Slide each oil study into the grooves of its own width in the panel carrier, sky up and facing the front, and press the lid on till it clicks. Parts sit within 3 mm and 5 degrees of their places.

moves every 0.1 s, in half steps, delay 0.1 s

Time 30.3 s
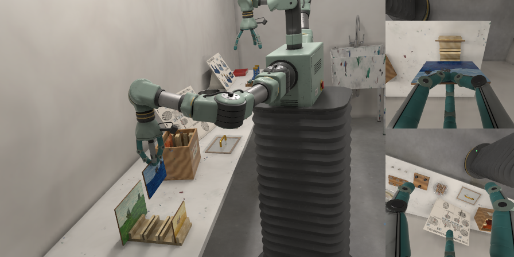C520 R571570764500600500452500412142t500418647i571541647m429541647e639523747 L450621529500600500522500402000t500508644i505499645m490495646e516578507

hold
hold
L508496527
L514496557
L523496596500498500500
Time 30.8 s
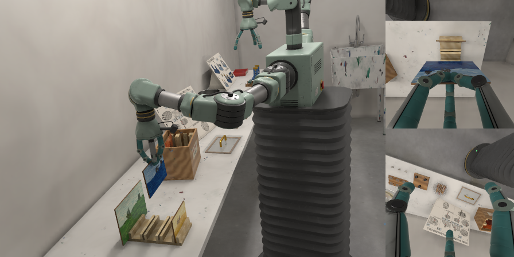C520 R571570763500600500452500412142t500418647i571541647m429541647e639523747 L451621532500600500522500402000t500508644i505499645m490495646e515578507

L527496623500496502500
L532494644500494502500
L535494650
L536494655500494500500
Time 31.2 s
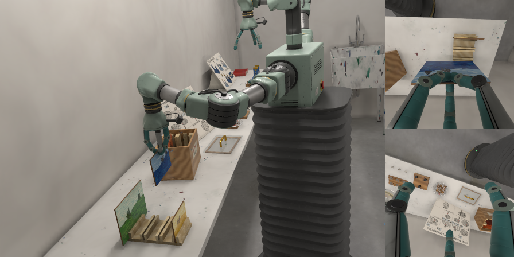C520 R571570764500600500452500412142t500418647i571541647m429541647e639523747 L455620555499600499524500403000t500508644i505499645m490495646e509578512

L536496655
L536496655500494502500
L534494654e425500588
L536494655500494502500e423498598
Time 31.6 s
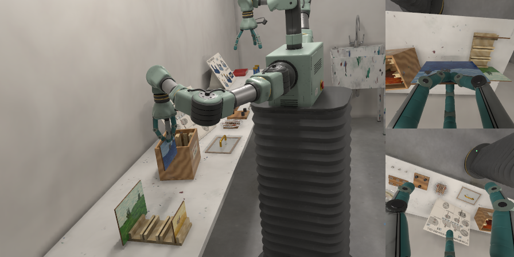C520 R571570764500600500452500412142t500418647i571541647m429541647e639523747 L461620583498600498527499404000t500508644i505499645m490495646e497578524

L534494654
L534494654500494500500
L534496654500494502500
L534496654
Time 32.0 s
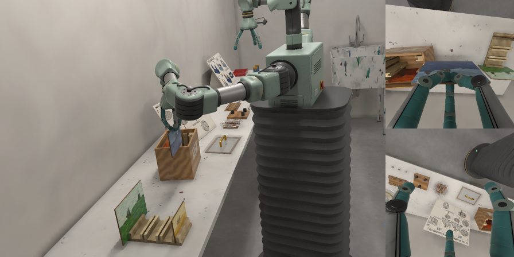C520 R571570764500600500452500412142t500418647i571541647m429541647e639523747 L466620610497600498530498405000t500508644i505499645m490495646e484578545

L535496652500496502500
L535494652502496502500
L535494649502494502500
L532496632
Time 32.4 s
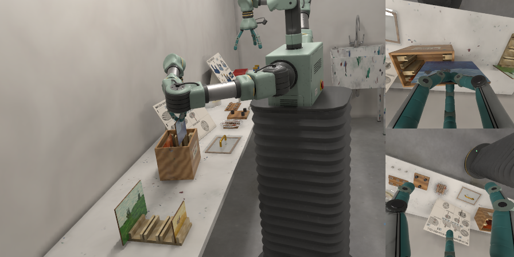C520 R571571764500600500452500412142t500418647i571541647m429541647e640523747 L472619637496600497533499406000t500508644i505499645m490495646e476578571

L527498609500496500500
L517506575
L512512544
L505522519
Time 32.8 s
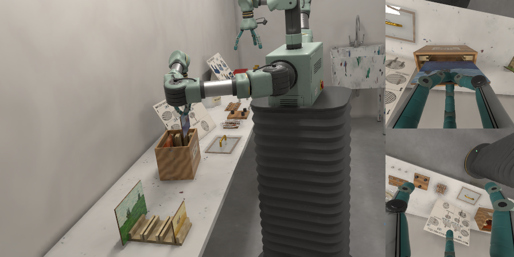C520 R572571764500600500452500412142t500418647i571541647m429541647e640523747 L475620653497600496535498406000t500508644i505499645m490495646e476578585

L501524504
L500518498
L501508496502500502500
hold
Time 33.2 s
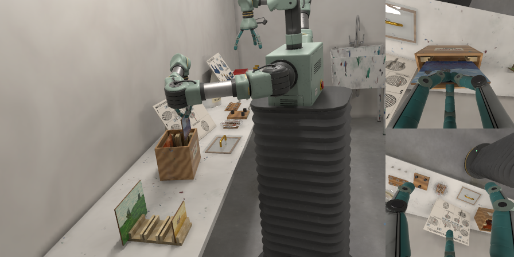C520 R572570764500600500452500412142t500418647i571541647m429541647e640523747 L476624654496600497535498406000t500508644i505499645m490495646e476581587

L502498498
hold
hold
hold
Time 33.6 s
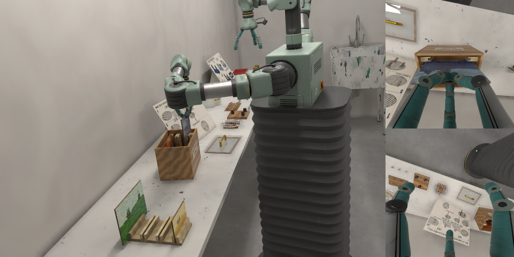C520 R572571764500600500452500412142t500418647i571541647m429541647e640523747 L476624654496600497535499406000t500508644i505499645m490495646e476582587

L501498494
L501498492
hold
L501498494
hold
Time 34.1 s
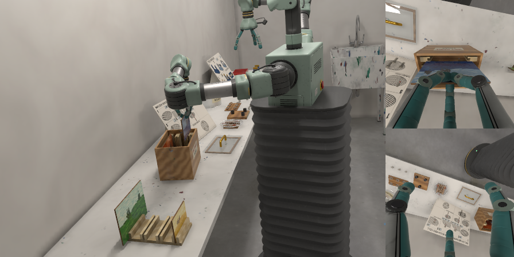C520 R572571764500600500452500412142t500418647i571541647m429541647e640523747 L476624654496600497535499406000t500508644i505499645m490495646e476582587

hold
L498512500500498500500
L496528501498496500500
L498538500
L500536498
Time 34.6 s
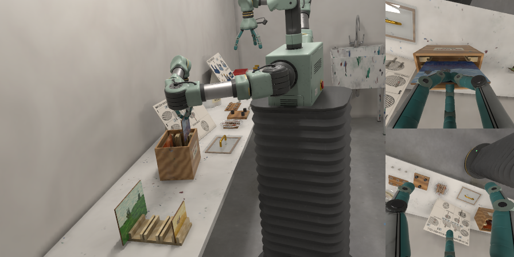C520 R572571764500600500452500412142t500418647i571541647m429541647e640523747 L475627654496600497536498407000t500508644i505499645m490495646e476584587

L501532496
L501528496
L501518496
hold
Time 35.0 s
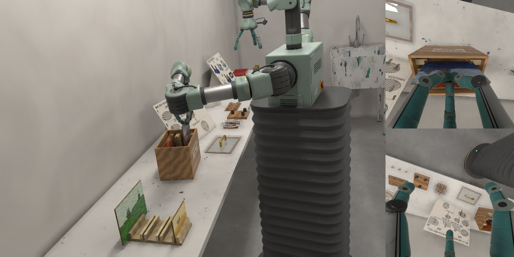C520 R572571764500600500452500412142t500418647i571541647m429541647e640523747 L475633654496600496536498407000t500508644i505499645m490495646e476588587

hold
hold
L502520498501500496500
L500542498499500492500
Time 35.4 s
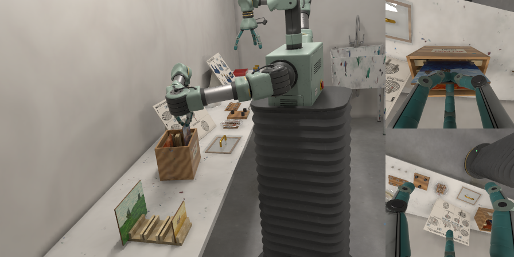C520 R572571764500600500452500412142t500418647i571541647m429541647e640523747 L475635654496600496536498407000t500508644i505499645m490495646e476589587

L498562498497500479500
L496568497494500469500
L496566497495498463500
L496558497495498467500
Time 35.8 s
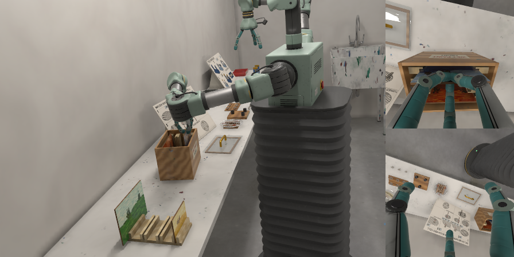C520 R572571764500600500452500412142t500418647i571541647m429541647e640523747 L475647654512599494536490407000t500508644i505499645m490495645e477596588

L498546498497500475500
L500534498499500482500
L503520496499500490500
hold
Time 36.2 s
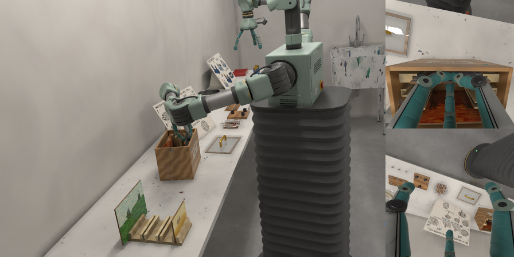C520 R572571764500600500452500412142t500418647i571541647m429541647e640523747 L474654654524597492535484408001t500508645i505500645m490495645e478600590

hold
L503500496
hold
Lt500486492i480509486m519511487
L503498496t500495498i493503496m507504497
L503496496t500501500i501500500m499500500
L503494496t500502500i502499500m499499500
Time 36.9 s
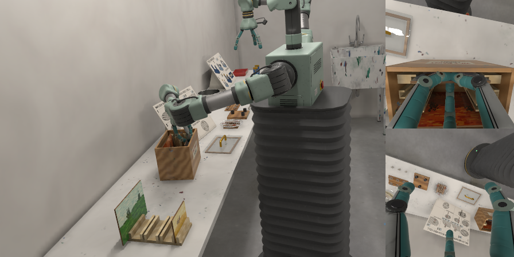C520 R572571764500600500452500412142t500418647i571541647m429541647e640523747 L474654654525597492535484408002t500509645i506499645m489494646e478601590

L503490496t500502499i503499499m498499499
L503472496m499500499
L503450496
L503434496503502510500
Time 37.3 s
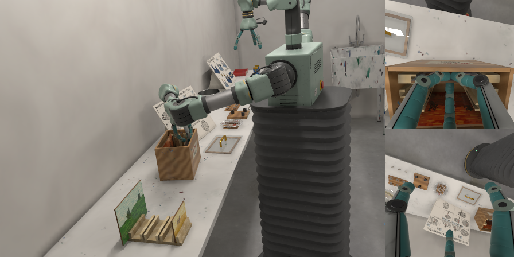C520 R571571764500600500452500412142t500418647i571541647m429541647e640523747 L475652654525596492534483408007t500511645i508498645m487493645e478598590

L503430496507502521500t500501501i504497501m501500501
L503436496509502523500t500503501i504496501m500500501
L503448496507502521500t500503502i504495502m500499501
L503466496504502513500t500503501
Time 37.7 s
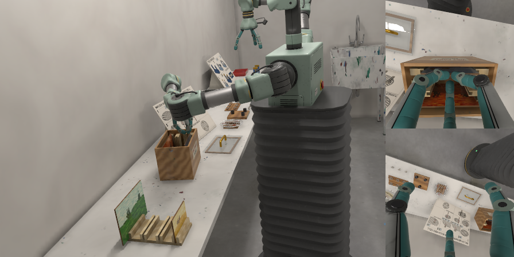C520 R572571764500600500452500412142t500418647i571541647m429541647e640523747 L475641654514599495535490407011t500513645i512495645m487493646e477592587

Lt500502501
hold
L500496498
hold
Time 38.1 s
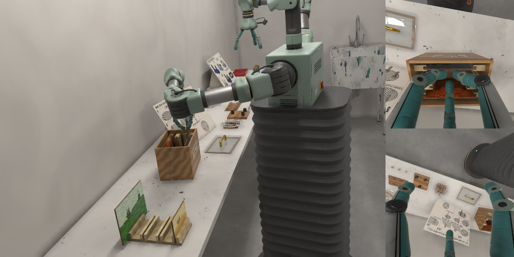C520 R572571764500600500452500412142t500418647i571541647m429541647e640523747 L475638654510599496534493406014t500515646i513493646m487492646e476591587

L501498492t500504500i504497500m496498500
L501498468t500513500i511493500m488494500
L497498435502502502500t500514500i513492500m487493500
L493498394i510494500
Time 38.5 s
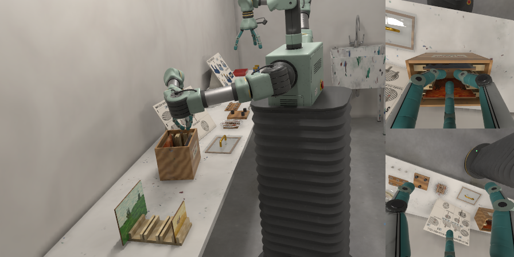C520 R572571764500600500452500412142t500418647i571541647m429541647e640523747 L474638652510599496534493406028t500523647i519489646m481489646e476591583

L491498363502504502500
L490498343502504502500
L489498335501506504500
L490498333501506504500
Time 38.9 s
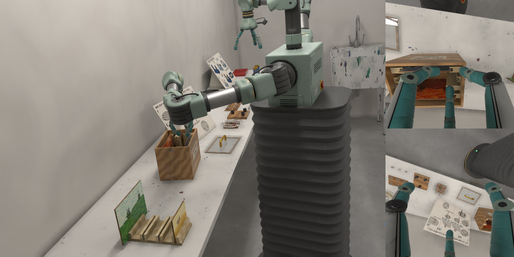C520 R572570764500600500452500412142t500418647i571541647m429541647e640523747 L473638629508600497532495405044t500530646i526485646m474485646e480591558

L490498333
L490498333500504502500
L490496333501504504500
L490496333501506504500
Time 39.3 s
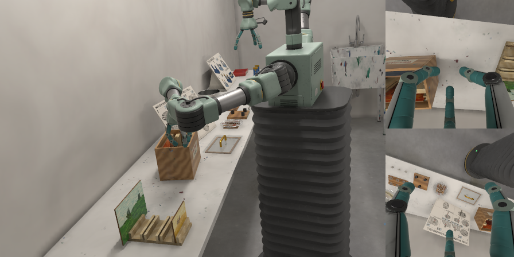C520 R572570764500600500452500412142t500418647i571541647m429541647e640523747 L471638603506600498530496405045t500530646i526485647m474485646e488588538

L492498333501506504500
L492498333
L492498333499504504500
L490496333499506504500
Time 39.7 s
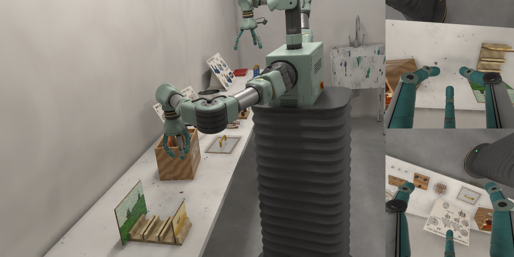C520 R572570763500600500452500412142t500418647i571541647m429541647e639523747 L468638570504600499527498404045t500530646i526485647m474485646e510582512

L490498333501506504500
L489500335501506504500
L491510339501506506500
L493538364
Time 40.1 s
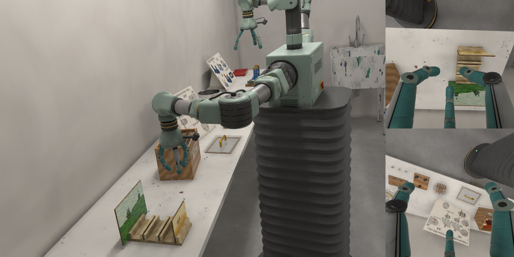C520 R571570763500600500452500412142t500418647i571541647m429541647e639523747 L466638541501600500523500403045t500530646i526485647m474485646e526576501

L495568394
L499580437
L500572470
L501544490
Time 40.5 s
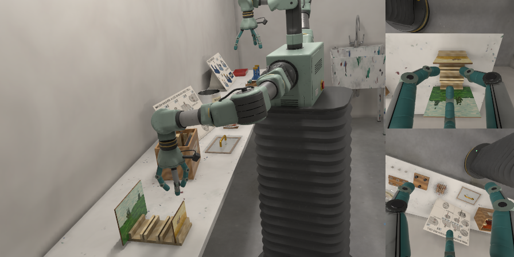C520 R571570763500600500452500412142t500418647i571541647m429541647e639523747 L465649524500600501522500402045t500530646i526485647m474485646e529575500

L502520498
hold
hold
hold
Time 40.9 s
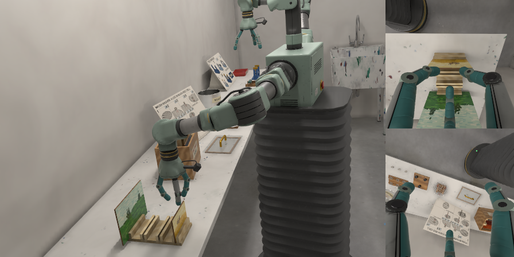C520 R571570763500600500452500412142t500418647i571541647m429541647e639523747 L465654523500600500522500402045t500530646i526485647m474485646e529575500

hold
hold
L502496502
L501496504
hold
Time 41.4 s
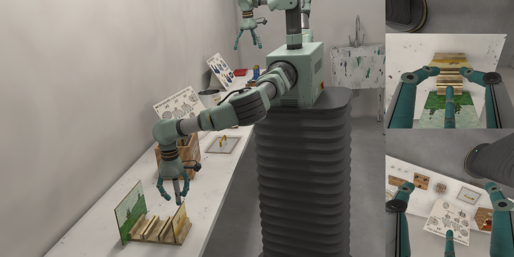C520 R571570763500600500452500412142t500418647i571541647m429541647e639523747 L465654524500600500522500402045t500530646i526485647m474485646e529575500

hold
hold
L502514502t500497500i497502500m502501500
L502534502t500495500i496502500m504502500
L502552502i496502500
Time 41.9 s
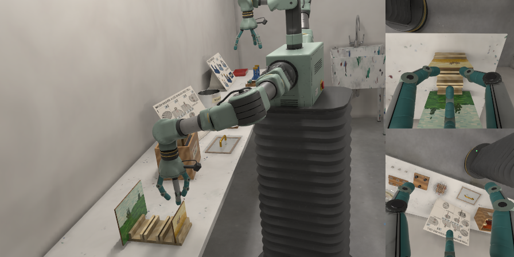C520 R571570763500600500452500412142t500418647i571541647m429541647e639523747 L465654524500600500522500402044t500530646i526485646m474485646e529575500

L502558502500502500500t500495500i496502500m504502500
L500552500t500495500i496503500m504502500
L502542500t500495500i496503500
L504528501t500495500i496503500m503502500
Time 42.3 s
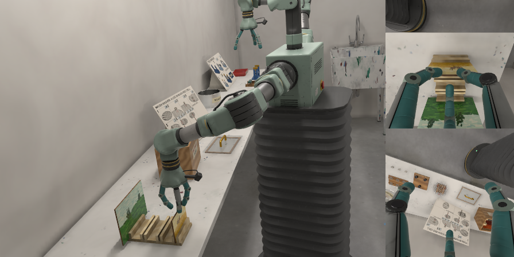C520 R571570763500600500452500412142t500418647i571541647m429541647e639523747 L465665524500600500521500402031t500522646i521488647m479488646e525578502

L504516499t500495500i496502500m503502500
L502506500t500495500i496502500m503502500
L502502500t500495500i496502500m504502500
Lt500495500i496502500m504502500
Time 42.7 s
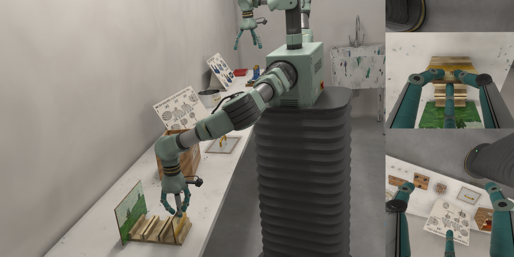C520 R571570763500600500452500412142t500418647i571541647m429541647e639523747 L465668524500600500521500402022t500517646i517490647m482490646e524578502

Lt500495500i496502500m504502500
Lt500495500i496503500m504502500
Lt500495500i496503500m504502500
Lt500495500i495503500m504502500
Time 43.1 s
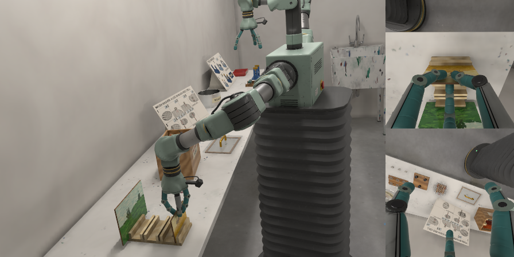C520 R571570763500600500452500412142t500418647i571541647m429541647e639523747 L465669524500600500521500402010t500511647i512493647m487492646e524578502

Lt500495500i495502500m504502500
Lt500495500i495502500m499500500
Li495503499
Lt500491495i490506494m510506494
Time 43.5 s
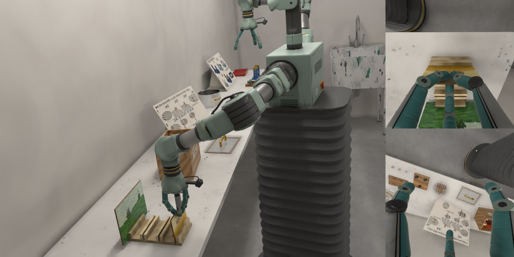C520 R571570763500600500452500412142t500418647i571541647m429541647e639523747 L465669524500600500521500402005t500507648i508495648m487492647e524578502

Lt500484489i481511485m521512487
L500494500t500480486i477513481m525515483
L502476500t500484490i482511486m520512487
L502452500t500483490i481511486m521512486
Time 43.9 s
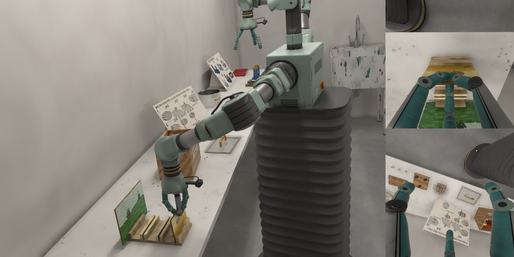C520 R571570763500600500452500412142t500418647i571541647m429541647e639523747 L465669524500600500521500402000t500506646i505497646m489494646e524578502

L504422503t500481488i479512483m523514484
L504400501t500485491i482510487m520512488e524488487
L504380501e524490489
L502370500t500484490i481511486m521512486
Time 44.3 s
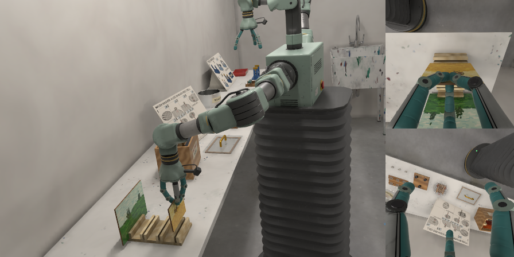C520 R571570763500600500452500412142t500418647i571541647m429541647e639523747 L465655524500600500521500402000t500506646i505497646m489494646e527576500

L502366500t500481488i479512483m524514483
L502370500t500479486i476514480m526515480
L504388501i475514479m527516479
L504410501
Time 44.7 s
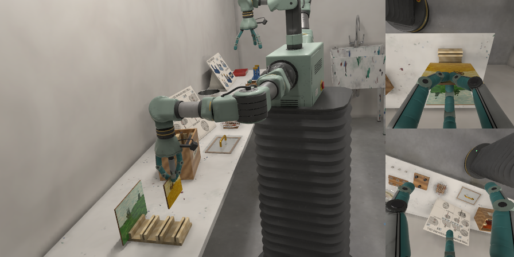C520 R571570763500600500452500412142t500418647i571541647m429541647e639523747 L464631524499600500521500402000t500505646i505497646m490494646e531573499

L504444501
Lt500481487i477513481m524515482
Lt500485491i482510487m519512487
hold
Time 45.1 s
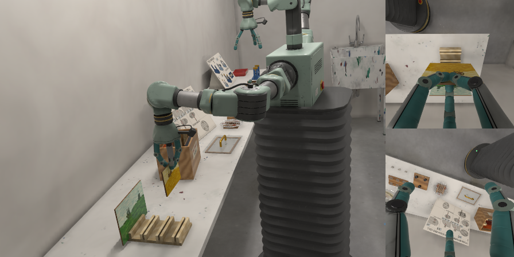C520 R571570763500600500452500412142t500418647i571541647m429541647e639523747 L465624524500600500521500402000t500506646i505497646m489494646e531572499

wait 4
L504496499
hold
hold
hold
L502498529500498500500
L499496563
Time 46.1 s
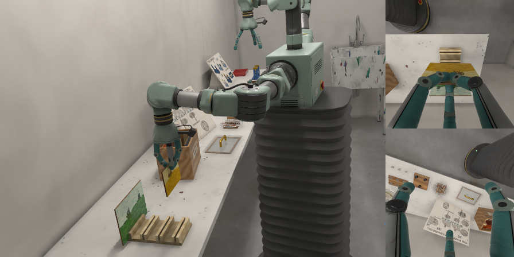C520 R571570763500600500452500412142t500418647i571541647m429541647e639523747 L465624525500600500521500402000t500506646i505497646m489494646e530572499

L497496603500496500500
L497496631
L497496651500496502500
L495496659502494502500
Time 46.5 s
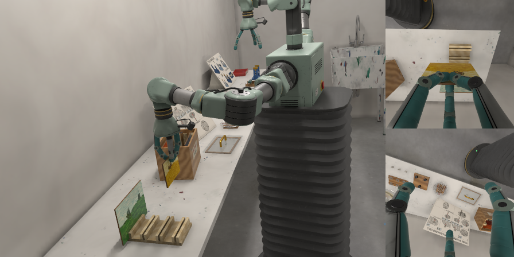C520 R571570763500600500452500412142t500418647i571541647m429541647e639523747 L464624542500600500523500403000t500506646i505497646m489494646e524575502

L497496661502494502500e399538572
L497496663502494500500e397534584
L497496663502494500500
L495496663
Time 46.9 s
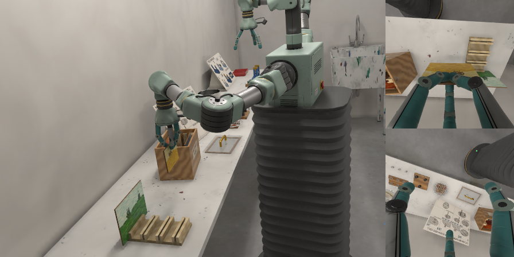C520 R571570764500600500452500412142t500418647i571541647m429541647e639523747 L462624574499600501527501404000t500506646i505497646m489494646e502583518

L495496663500496502500
L495494663500494502500e413510627
L497494663502494502500e423490630
L497494661502494502500e432484638
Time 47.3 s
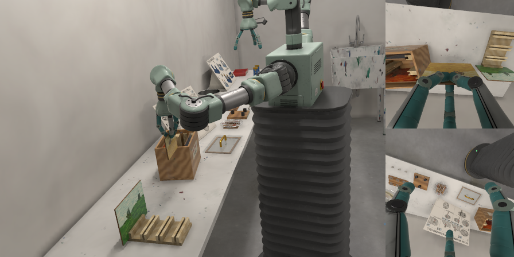C520 R571570764500600500452500412142t500418647i571541647m429541647e639523747 L461623603498600500530501405000t500506646i505497646m489494646e487585540

L497496661502494502500
L495496661
L495496661502496502500
L496496657502496502500t500483489i480512484m522513484
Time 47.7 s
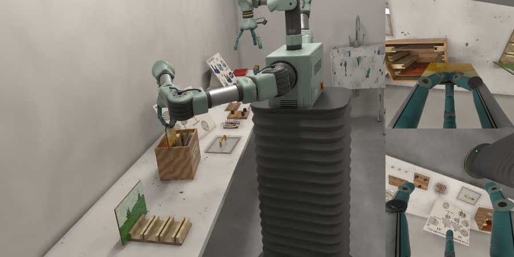C520 R571570764500600500452500412142t500418647i571541647m429541647e639523747 L459623631498600500533501406000t500506646i505497646m489494646e477583565

L498496641502494502500t500481487i478513482m525514482
L497498619t500479486i475514479m527516480e495486617
L498504583
L499512550
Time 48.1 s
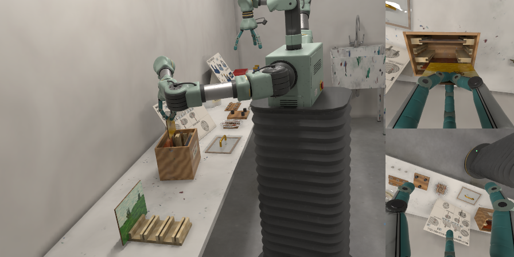C520 R572571764500600500452500412142t500418647i571541647m429541647e640523747 L458623654497600500535501406000t500505646i505497646m490494646e476581586

L501522522
L501526506t500484490i481511486m520512486
L500520498t500485491i483510487m519512487
hold
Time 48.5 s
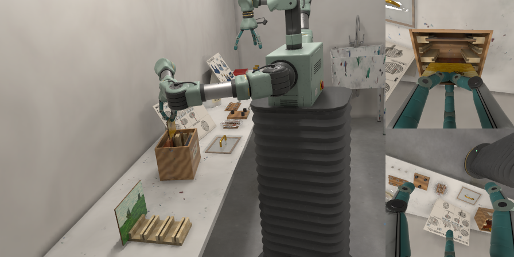C520 R572570764500600500452500412142t500418647i571541647m429541647e640523747 L458628657497600501535502407000t500506646i506497646m490494646e476584589

hold
Li482510487
hold
hold
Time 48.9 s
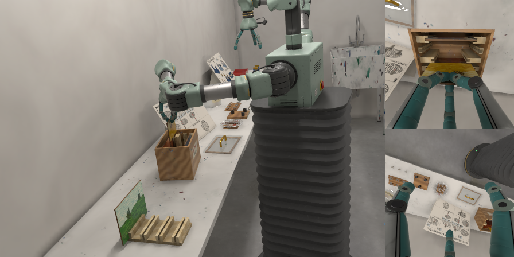C520 R572571764500600500452500412142t500418647i571541647m429541647e640523747 L458628657497600501535502406000t500506646i506497646m490494646e476584589

hold
L501498494
L501498492
hold
hold
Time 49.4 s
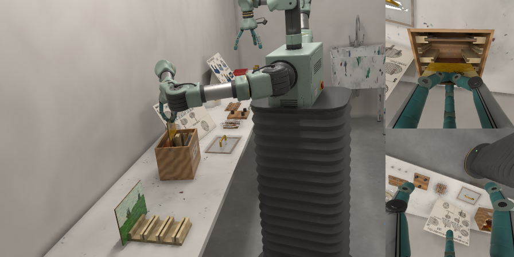C520 R572571764500600500452500412142t500418647i571541647m429541647e640523747 L458628657497600501535502406000t500506646i506497646m490494646e476584589

hold
L501512496502498502500
L501528496502496502500
L503536496502496502500
L501534496
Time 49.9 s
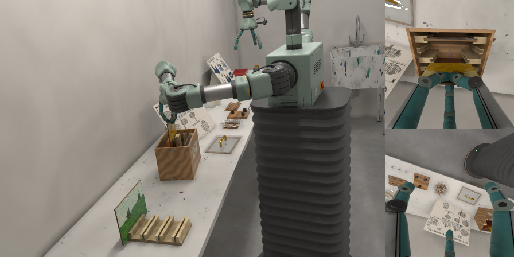C520 R572571764500600500452500412142t500418647i571541647m429541647e640523747 L458630656496600501536503407000t500506646i506497646m490494646e476586588

L503530496
L501526496
L503516496
hold
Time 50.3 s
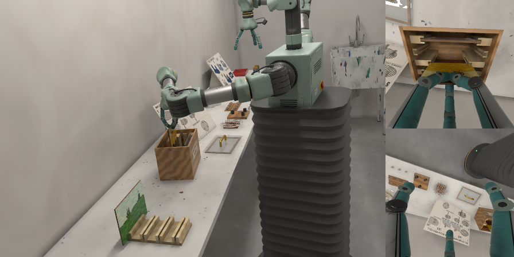C520 R572571764500600500452500412142t500418647i571541647m429541647e640523747 L458637656495600502537503407000t500506646i506497646m490494646e476591587

hold
hold
L500524498
L500550498
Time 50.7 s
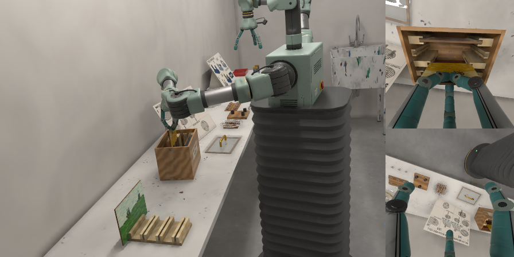C520 R572571764500600500452500412142t500418647i571541647m429541647e640523747 L458638656495600502537503407000t500506646i506497646m490494646e476592587

L500572498
L501572496
L501562496
L503546496
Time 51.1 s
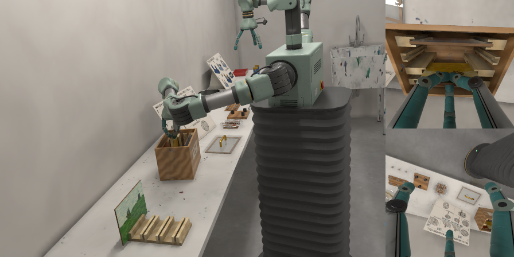C520 R572571764500600500452500412142t500418647i571541647m429541647e640523747 L458651656496600502537503407000t500506646i506497646m490493646e478600587

L503526496
L501512496t500484490i481511486m521513486
Lt500482488i479512483m523514483
Lt500485491i482510487m519512487
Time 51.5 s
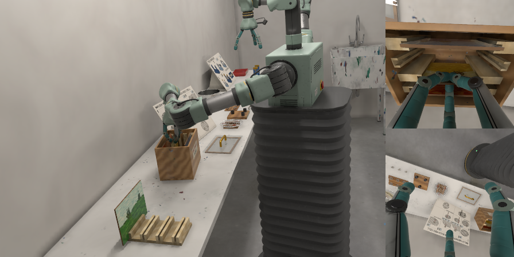C520 R572571764500600500452500412142t500418647i571541647m429541647e640523747 L458654657495600502537503407000t500505646i506497646m490493646e478602587

Lt500484490i481511486m520513486
Lt500487492i484509489m517511489
Lt500495498i494503497m506504497
L503496496t500501500i501500500m499500500
L503494496t500502500i502499500m498499500
